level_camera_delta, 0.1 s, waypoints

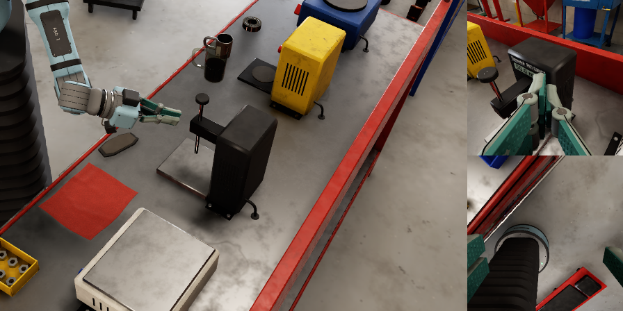R -659 1032 665, 0 100 0, -97 0 -26, 120. L -26 943 969, 91 36 20, 19 7 -98, 0. Camera 1259, 9 73 67, 99 -13 0

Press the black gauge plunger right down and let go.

R500500500500500500500 L496493531494492488501
